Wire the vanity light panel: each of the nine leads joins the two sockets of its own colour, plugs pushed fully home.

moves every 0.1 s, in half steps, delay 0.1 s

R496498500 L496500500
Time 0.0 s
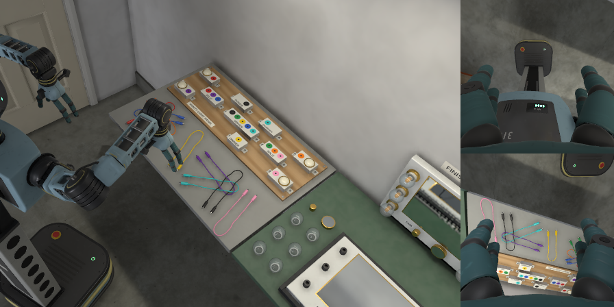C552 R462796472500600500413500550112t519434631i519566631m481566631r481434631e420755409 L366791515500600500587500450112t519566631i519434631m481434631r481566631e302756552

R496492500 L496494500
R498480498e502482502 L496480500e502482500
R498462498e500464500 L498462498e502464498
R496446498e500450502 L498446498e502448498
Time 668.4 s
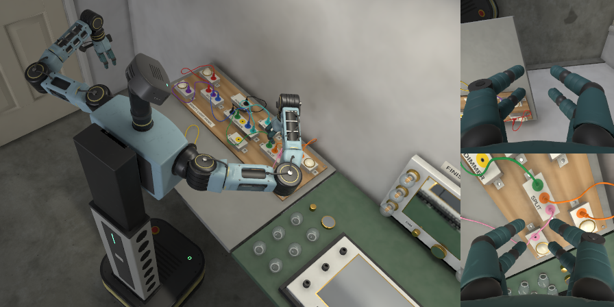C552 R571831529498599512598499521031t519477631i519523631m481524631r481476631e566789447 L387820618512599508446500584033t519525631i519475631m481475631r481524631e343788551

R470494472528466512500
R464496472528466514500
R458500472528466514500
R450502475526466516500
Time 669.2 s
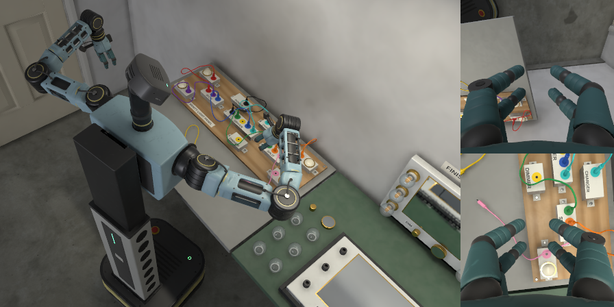C552 R556830521474589538581499559031t519477631i519523631m481524631r481476631e562789425 L388820618512599508446500584033t519525631i519475631m481475631r481524631e343788551

R422518477522466522500
R420518477520466522500
R420520479520466524500
R420520479518466526500
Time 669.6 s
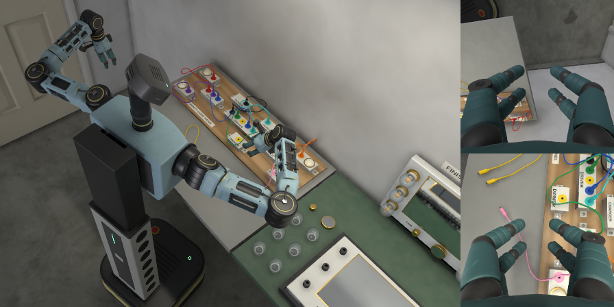C552 R541833517453578542566499575031t519477631i519523631m481524631r481476631e559788418 L388820618512599508446500584033t519525631i519475631m481475631r481524631e343788551

R424522481516466526500
R428526481516466526500
R434530483514466526500
R442538485514468528500
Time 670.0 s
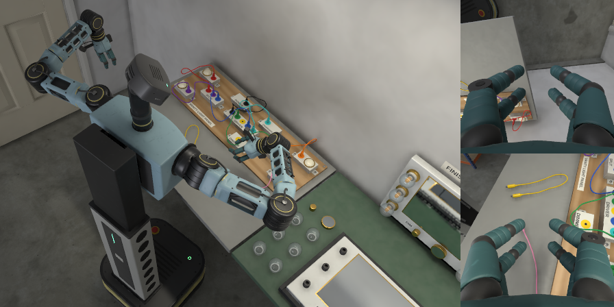C552 R527837514434565537549500587031t519477631i519523631m481524631r481476631e559790418 L388820618512599508446500584033t519525631i519475631m481475631r481524631e343788551

R450544487512468528500
R462554488510468530500e510542542
R472562490508468528500
R482568494508468528500
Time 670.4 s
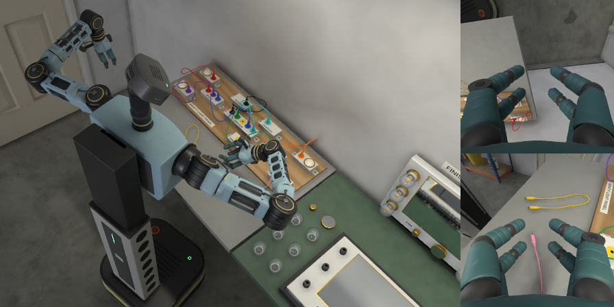C552 R519843512420552529534500594031t519477631i519523631m481524631r481476631e560795422 L388820618512599508446500584033t519525631i519475631m481475631r481524631e343788551

R488570496506470526500
R496562496506476522500
R498554496504480518500
R500538498502486512500
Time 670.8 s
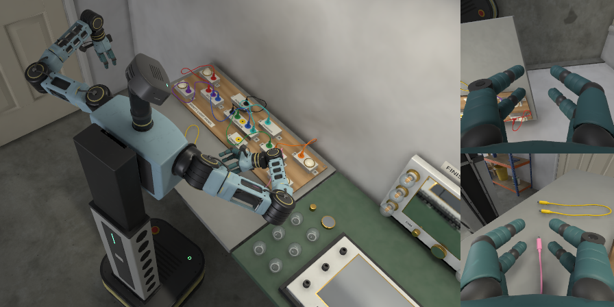C552 R517854511408537515517500599031t519477631i519523631m481524631r481476631e560805432 L388820618512599508446500584033t519525631i519475631m481475631r481524631e343788551

R500526498500490508500
R500512498500496504500
R500506498
hold
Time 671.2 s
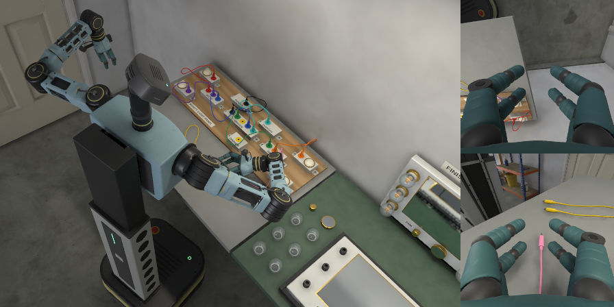C552 R517860511405531509510500600031t519477631i519523631m481524631r481476631e560810437 L388820618512599508446500584033t519525631i519475631m481475631r481524631e343788551

hold
hold
R492506500t500503499i500495499m500496499r500505499
R482514504500502500500t500513496i500480493m500480494r500521493
R470526506500504500500t500503499i500494499m500495499r500506498
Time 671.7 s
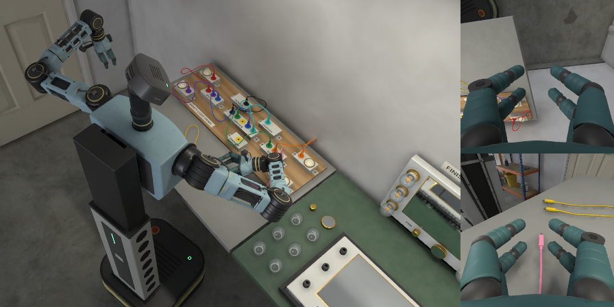C552 R516861511405531510510500599022t519480630i519518630m481519630r481481630e559811437 L388820618512599508446500584033t519525631i519475631m481475631r481524631e343788551

R464534508500506500500t500514495i500480492m500480492r500521491
R464540506500506500500t500496502i500507503m500506503r500493503
R470540504m500507503
R480532502500504498500
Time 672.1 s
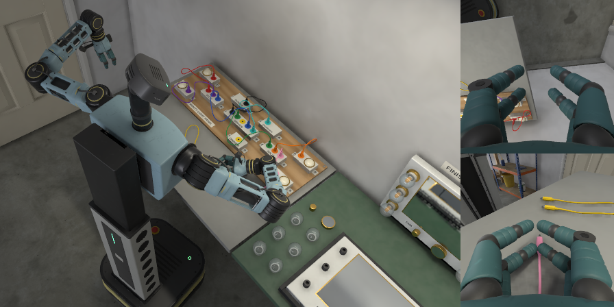C552 R511867513406531512513500599007t519486629i519510628m481510628r481490627e558814438 L387820618512599508446500584033t519525631i519475631m481475631r481524631e343788551

R490522500
R496512498
hold
hold
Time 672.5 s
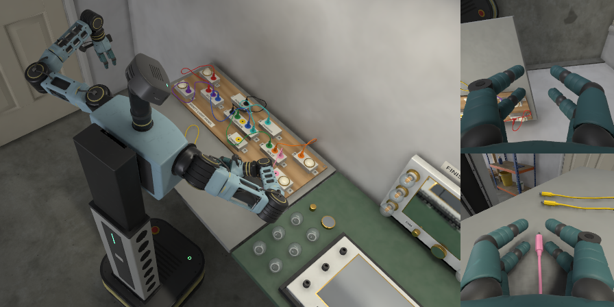C552 R509870513406531513514500599021t519481631i519518631m481519631r481482631e557816439 L387820618512599508446500584033t519525631i519475631m481475631r481524631e343788551

hold
Rm500492500r500508500
Rm500483494r500517494
Rm500483493r500517493
Rm500483492r500517492
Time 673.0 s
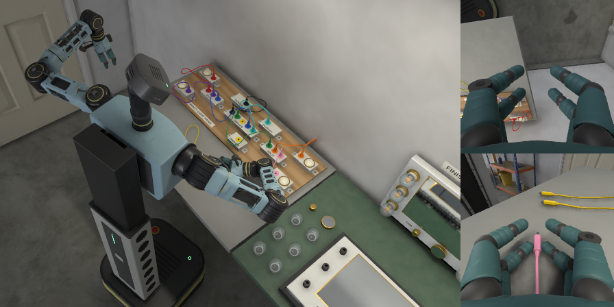C552 R508870513406531513514500599022t519481631i519519631m481512630r481488630e557816439 L387820618512599508446500584033t519525631i519475631m481475631r481524631e343788551

Rm500483492r500517492
Rm500483492r500517492
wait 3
R502490498500502498500
R502478498500504496500
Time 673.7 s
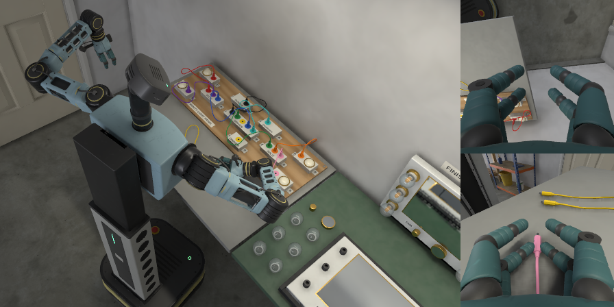C552 R508870513406531513514500599022t519481631i519519631m481511629r481489629e557816439 L387820618512599508446500584033t519525631i519475631m481475631r481524631e343788551

R506456498500510490500
R512436498498514486500
R524418502496520478500e517430452
R536410506494526474500
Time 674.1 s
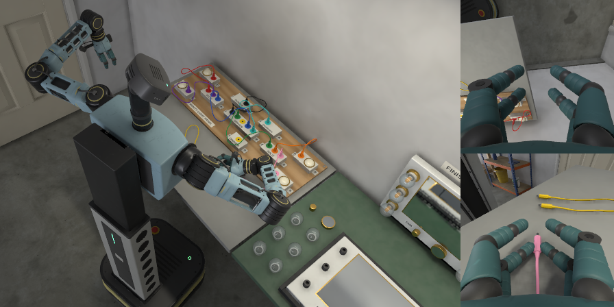C552 R510864513409536518519500598022t519481631i519519631m481511629r481489629e559811434 L388820618512599508446500584033t519525631i519475631m481475631r481524631e343788551

R548414511492528472500
R558424515490530470500
R568434521488528470500
R574442527488530470500
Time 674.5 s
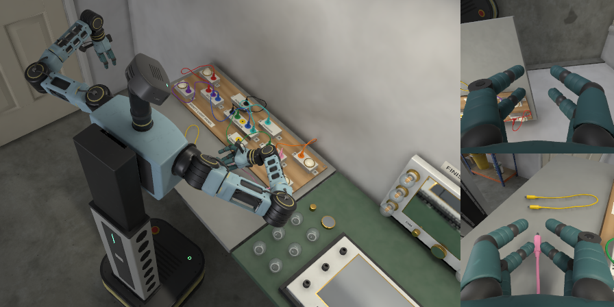C552 R517850515420552529534500594022t519481631i519519631m481511629r481489629e561799426 L387820618512599508446500584033t519525631i519475631m481475631r481524631e343788551

R574448529486530472500
R574452529486530472500
R572452531484530472500
R572454531484532472500
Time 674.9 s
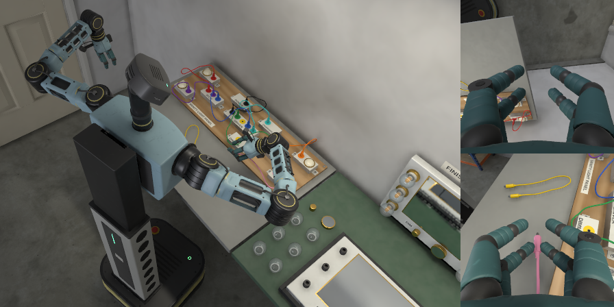C552 R531841521436568537550500586022t519481631i519519631m481511629r481489629e561794425 L388820618512599508446500584033t519525631i519475631m481475631r481524631e343788551

R570456531482532474500
R568458527480532474500
R562464521478532476500
R556470513478532476500
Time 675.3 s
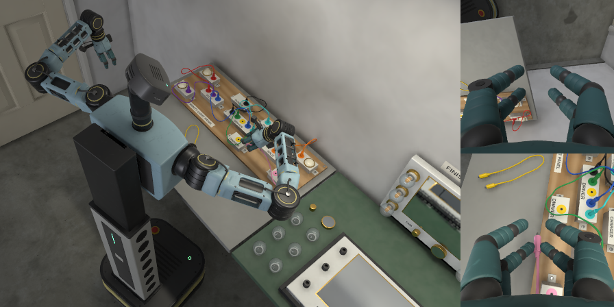C552 R543834526455580539566500576022t519481631i519519631m481511629r481489629e563791428 L388820618512599508446500584033t519525631i519475631m481475631r481524631e343788551

R548478503478532478500
R544486493476530478500
R538492486474530478500
R536496480474530480500
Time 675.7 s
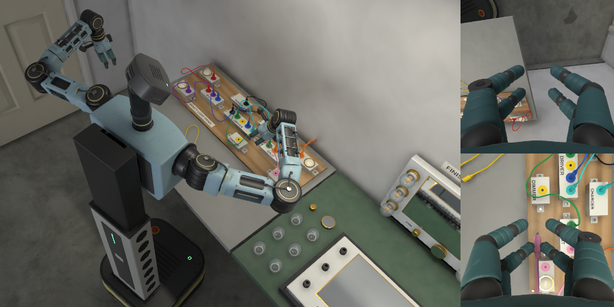C552 R554830527475591532580500560022t519481631i519519631m481511629r481489629e564789434 L388820618512599508446500584033t519525631i519475631m481475631r481524631e343788551

R534498478472530482500
R534500478472530484500e506484524
R534500478470530484500e506486530 Le502500502
R536500476470530484500
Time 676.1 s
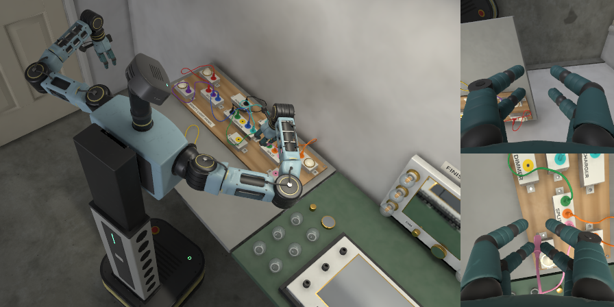C552 R559830524488597522588500547022t519481631i519519631m481511629r481489629e565788437 L388820618512599508446500584033t519525631i519475631m481475631r481524631e343788551

R534500476468530486500
R536502476468530488500
R536502478468530490500
R536506478468530492500
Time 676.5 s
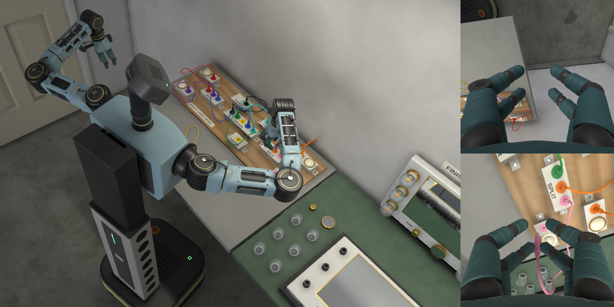C552 R566830520499600504595500530022t519481631i519519631m481511629r481489629e566787442 L387820618512599508446500584033t519525631i519475631m481475631r481524631e343788551

R532526480468530492500
R528548482468530494500
R522574488470528496500
R516590492472526496500
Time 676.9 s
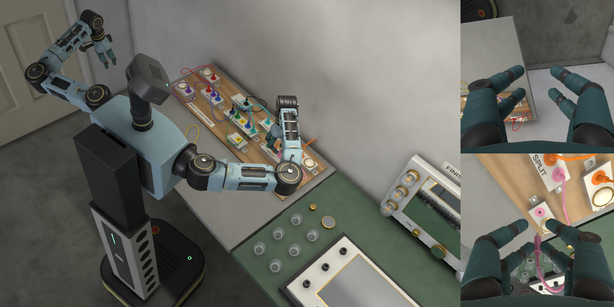C552 R572836516501598483600500510022t519481631i519519631m481511629r481489629e566788450 L387820618512599508446500584033t519525631i519475631m481475631r481524631e343788551

R510590494478522498500
R504578496482516498500
R502556498490510498500
R500534498494506498500
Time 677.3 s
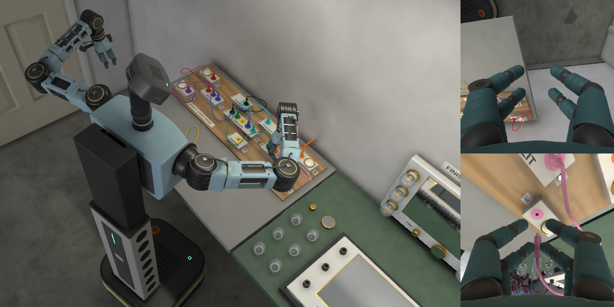C552 R574849515499595470600500498022t519481631i519519631m481511629r481489629e565793456 L388820618512599508446500584033t519525631i519475631m481475631r481524631e343788551

R500518498
hold
hold
hold
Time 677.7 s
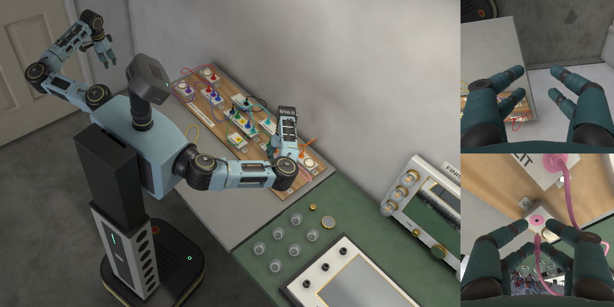C552 R574854515499594467600500495022t519481631i519519631m481511629r481489629e564794458 L387820618512599508446500584033t519525631i519475631m481475631r481524631e343788551

hold
hold
hold
hold
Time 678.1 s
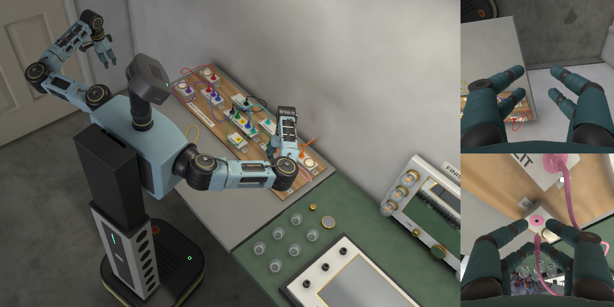C552 R574854515499595468600499495022t519481631i519519631m481511629r481489629e564794458 L387820618512599508446500584033t519525631i519475631m481475631r481524631e343788551

hold
hold
R498508500
R496518502
R496526506
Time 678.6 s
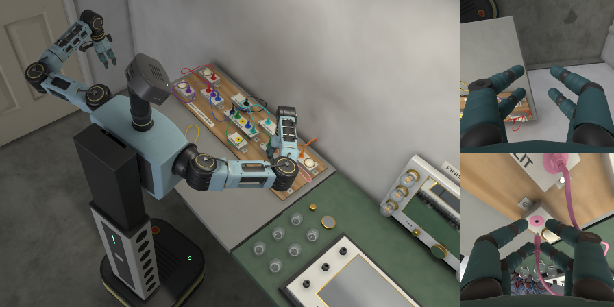C552 R574854516499595468600499495022t519481631i519519631m481511629r481489629e564795458 L387820618512599508446500584033t519525631i519475631m481475631r481524631e343788551

R496528506
R498524504
R500518498e500498508
R500512494e500500498
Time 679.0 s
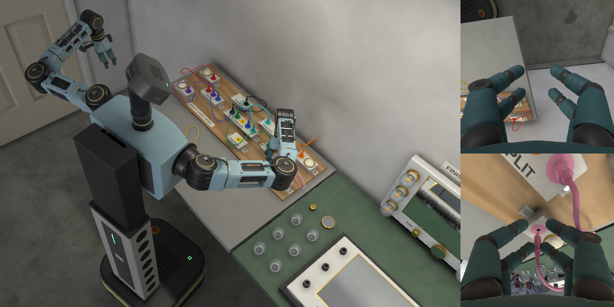C552 R574859517499595467600500495022t519481631i519519631m481511629r481489629e564796459 L388820618512599508446500584033t519525631i519475631m481475631r481524631e343788551

R500508492e500500496
R498506490e500504494
R500506492e500502494
R500506494
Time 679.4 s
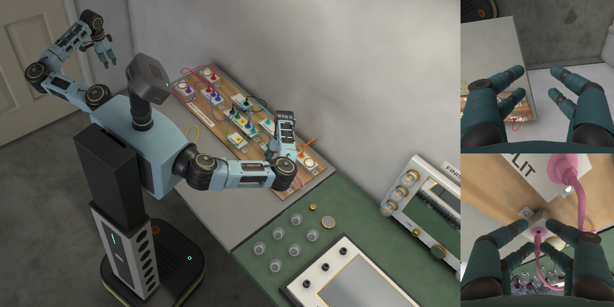C552 R573861516499595468600499495022t519481631i519519631m481511629r481489629e564796458 L387820618512599508446500584033t519525631i519475631m481475631r481524631e343788551

R502508498
R500512500
R500516498
hold
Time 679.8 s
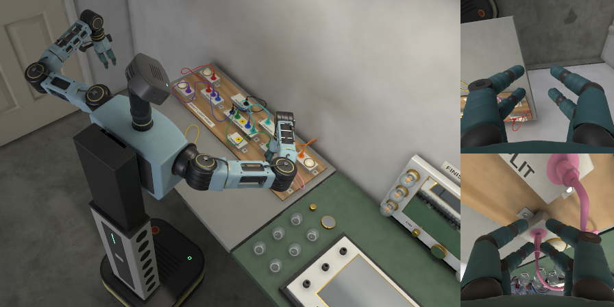C552 R574862516499595467600499495022t519481631i519519631m481511629r481489629e564797459 L387820618512599508446500584033t519525631i519475631m481475631r481524631e343788551

hold
hold
R502508498
R504508498
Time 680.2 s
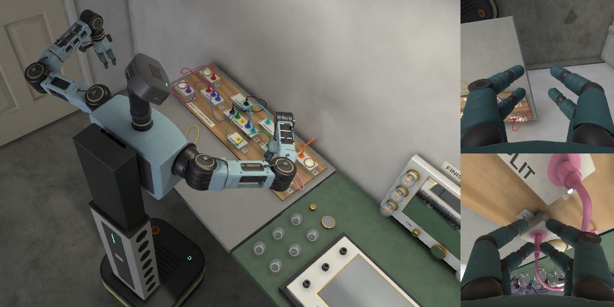C552 R574862516499594467600499496022t519481631i519519631m481511629r481489629e564797459 L387820618512599508446500584033t519525631i519475631m481475631r481524631e343788551

R504508498
R504508498
hold
hold
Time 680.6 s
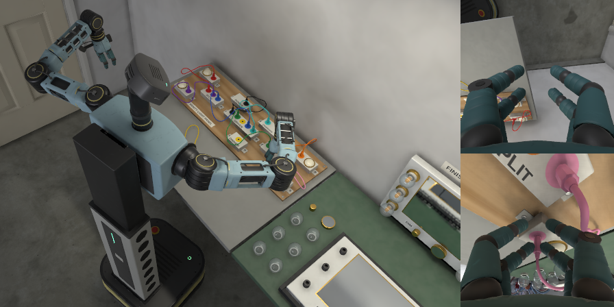C552 R574863516499594467600499495022t519481631i519519631m481511629r481489629e564797459 L387820618512599508446500584033t519525631i519475631m481475631r481524631e343788551

hold
hold
R498500496t500498500i500503500m500512502r500487502
R496496494500500500500m500514502r500485502
Rm500516502r500484502
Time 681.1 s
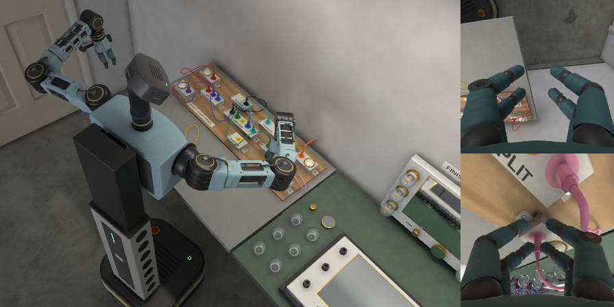C552 R574863516499594467600499495024t519480631i519520631m481514630r481486630e564797460 L387820618512599508446500584033t519525631i519475631m481475631r481524631e343788551

R498494496m500508501r500493501
R498488496502500500500m500500501r500500501
R498482496504500500500m500497500r500503500
R500476494506500500500r500503500
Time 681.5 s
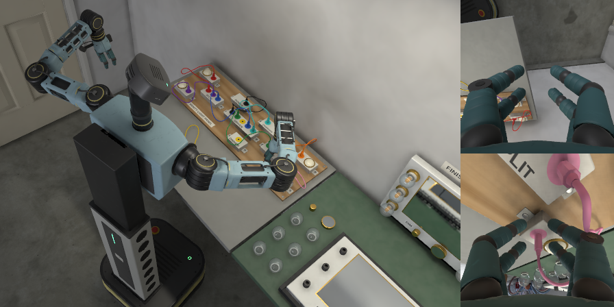C552 R574862516499595468600499495027t519479631i519522631m481524631r481476631e564797459 L387820618512599508446500584033t519525631i519475631m481475631r481524631e343788551

R500476494506500500500
Rm500499500
hold
hold
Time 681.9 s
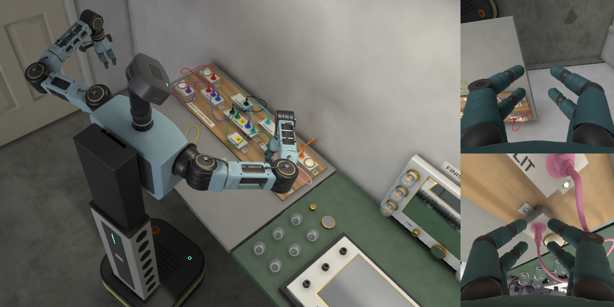C552 R574858515499596470600499495027t519479631i519522631m481522631r481478631e564796456 L387820618512599508446500584033t519525631i519475631m481475631r481524631e343788551

hold
R500498498
hold
hold
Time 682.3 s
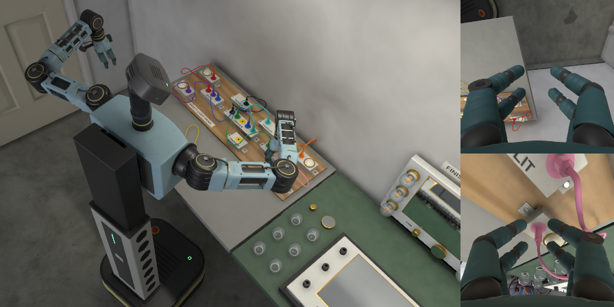C552 R574858515499595470600499495027t519479631i519522631m481522631r481478631e564796456 L388820618512599508446500584033t519525631i519475631m481475631r481524631e343788551

R500502500
R502506502
R502506502
R502504500
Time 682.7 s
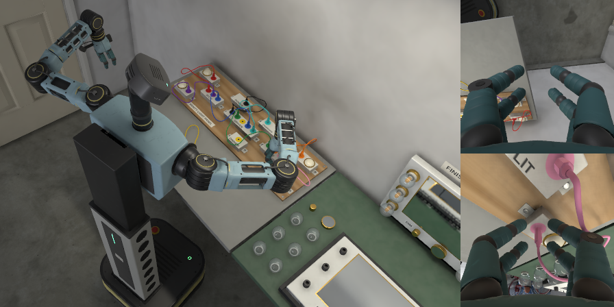C552 R574859516499595470600500495027t519479631i519522631m481522631r481478631e564796457 L387820618512599508446500584033t519525631i519475631m481475631r481524631e343788551

R502502498
hold
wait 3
Rm500488499r500512499
Rm500483494r500518494
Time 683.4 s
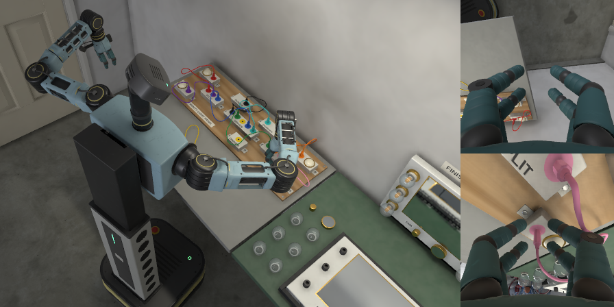C552 R574859516499595470600499495027t519479631i519522631m481522631r481478631e564796457 L387820618512599508446500584033t519525631i519475631m481475631r481524631e343788551

Rm500483494r500518494
Rm500483493r500517493
Rm500485493r500516492
Rm500484491r500516491
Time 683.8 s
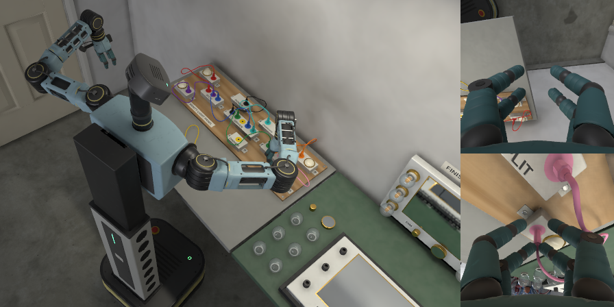C552 R574859516499595470600499495027t519479631i519522631m481509628r481491628e564796457 L388820618512599508446500584033t519525631i519475631m481475631r481524631e343788551

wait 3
R500500498
R500504498
R500508498
R500516498
R500520498
R500524496
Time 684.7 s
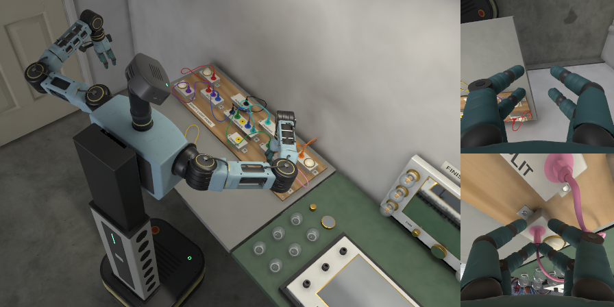C552 R574860516499595470600499495027t519479631i519522631m481508627r481492628e564796457 L387820618512599508446500584033t519525631i519475631m481475631r481524631e343788551

R500526496
R500528496
R500528496502500502500
R500528496
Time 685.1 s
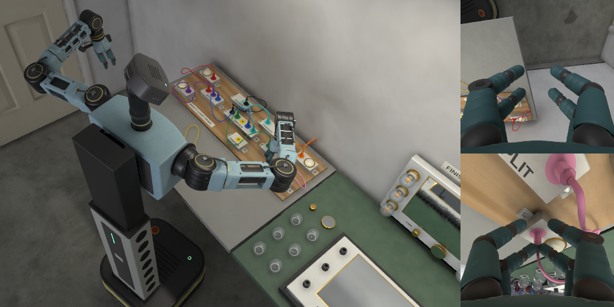C552 R574861516500595470600499495027t519479631i519522631m481509626r481493626e564797458 L387820618512599508446500584033t519525631i519475631m481475631r481524631e343788551

hold
hold
hold
R500512494
R500496494
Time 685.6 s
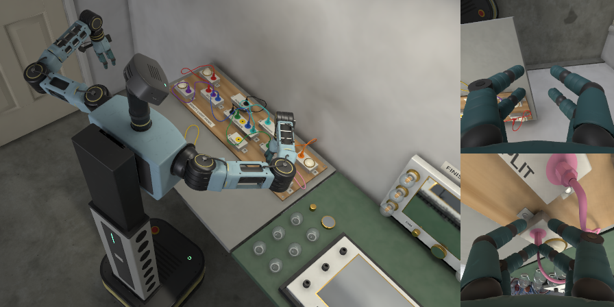C552 R574861516499595469600499496027t519479631i519522631m481509626r481493625e564797458 L387820618512599508446500584033t519525631i519475631m481475631r481524631e343788551

R500486494
R498480494
R498480494
Rr500516492
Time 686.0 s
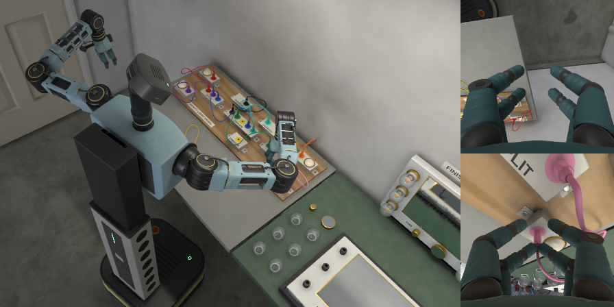C552 R574859516499596471600500496027t519479631i519522631m481507627r481493627e564797456 L388820618512599508446500584033t519525631i519475631m481475631r481524631e343788551

R498490496
Rm500488493r500513493
Rm500487493
Rr500513492
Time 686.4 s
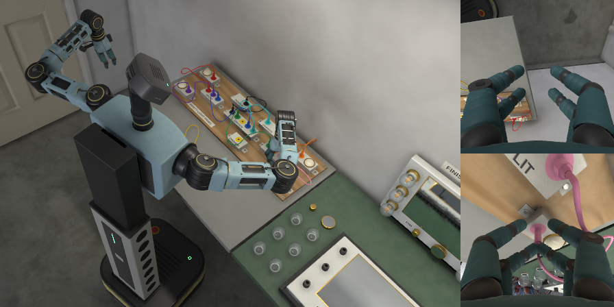C552 R574859516499596471600500495027t519479631i519522631m481506627r481496626e564796456 L388820618512599508446500584033t519525631i519475631m481475631r481524631e343788551

hold
hold
R498498496t500497500i500502500m500509502r500491502 L510500492500496500500t500495500i500505500m500505500r500495500
R496498496m500523505r500475505 L522500486498490502500
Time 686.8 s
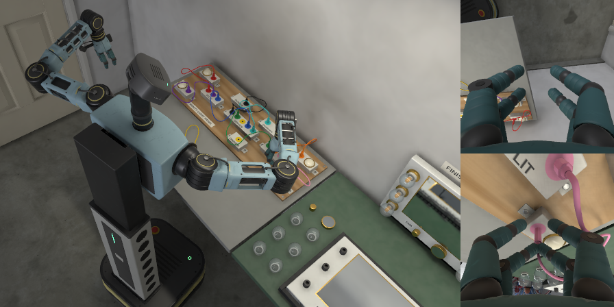C552 R574859516499596471600500495027t519479631i519522631m481506627r481496626e564796456 L388820618512599508445500584033t519525631i519475631m481475631r481524631e343788551

R496498494m500526505r500471505e502490504 L548500473496482504500t500495500i500505500m500505500r500495500
R498498496m500519503r500479504e500494502 L572500463496474506500t500497499i500504499m500505499r500496499
R500488498m500504500r500496501e500494500 L594500457494466508500t500489496i500516494m500517494r500484494
R500474498m500496500r500504500e502490500 L603500451492462510500t500496499i500506498m500507498r500493498
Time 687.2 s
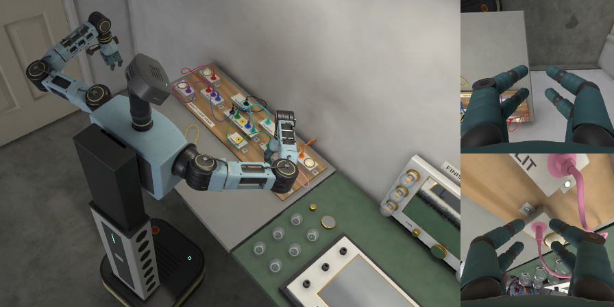C552 R573858515499596471600500495031t519476631i519523631m481529632r481471631e565795456 L396820614508599507436500577021t519519631i519481631m481481631r481519631e344787553

R498448496502500500500 L605502445488462510500t500491497i500514495m500514495r500486495
R494422494m500496500 L603502441486462510500t500505502i500493503m500493503r500507503
R482400488504500500500 L595500433484464510500t500505502i500493503
R468392482506500500500 L587500427480464512500
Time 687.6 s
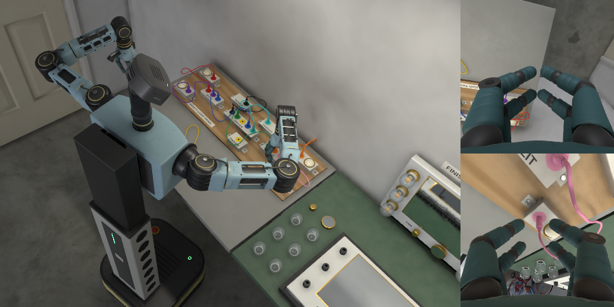C552 R573849515499596472600500495031t519476631i519523631m481524631r481475631e565793454 L414821605500600501420499560008t519514629i519489628m481490629r481510629e350784562

R454394475510500500500r500501500 L577500419476468512500
R442396469512500500500e503456456 L565498413472470514500
R432404463514500500500e501454450 L553498409468474514500e534486532
R424410459516500500500 L541498406466478514500
